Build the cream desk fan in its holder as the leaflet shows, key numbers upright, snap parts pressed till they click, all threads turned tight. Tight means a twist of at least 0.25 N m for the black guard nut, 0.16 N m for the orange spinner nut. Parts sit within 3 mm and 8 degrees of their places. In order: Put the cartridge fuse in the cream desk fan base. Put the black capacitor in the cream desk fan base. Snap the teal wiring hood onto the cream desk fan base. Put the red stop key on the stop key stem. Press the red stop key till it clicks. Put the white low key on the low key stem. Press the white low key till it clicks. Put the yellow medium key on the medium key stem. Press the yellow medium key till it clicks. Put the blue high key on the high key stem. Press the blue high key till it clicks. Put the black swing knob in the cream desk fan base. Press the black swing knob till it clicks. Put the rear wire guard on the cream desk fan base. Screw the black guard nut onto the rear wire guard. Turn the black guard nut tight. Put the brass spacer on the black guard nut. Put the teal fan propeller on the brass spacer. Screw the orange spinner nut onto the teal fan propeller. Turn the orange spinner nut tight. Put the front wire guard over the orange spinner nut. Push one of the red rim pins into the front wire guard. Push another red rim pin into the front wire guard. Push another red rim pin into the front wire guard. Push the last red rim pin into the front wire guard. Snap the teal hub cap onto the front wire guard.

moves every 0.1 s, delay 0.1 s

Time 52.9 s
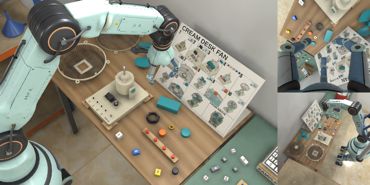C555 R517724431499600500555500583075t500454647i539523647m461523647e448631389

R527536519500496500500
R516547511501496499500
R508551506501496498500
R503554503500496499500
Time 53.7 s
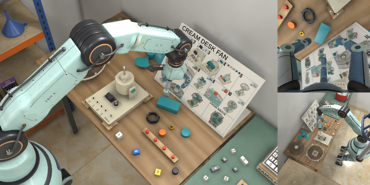C555 R530760440500600500545500590075t500454647i539523647m461523647e465656400

R499542500500497500500
R500529500500498499500
R500516500
R500508500500499500500
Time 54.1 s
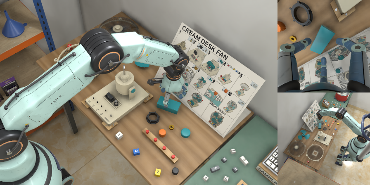C555 R530778440500600499540501592075t500454647i539523647m461523647e469666403

R500504500
hold
hold
hold
hold
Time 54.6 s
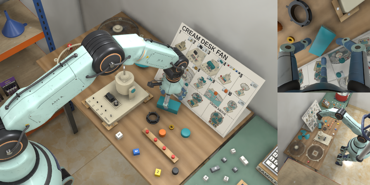C555 R530781440500600499539501592075t500454647i539523647m461523647e470667403

hold
R500504500
R500509500501500499500
R500511500
R501510500
R500507500
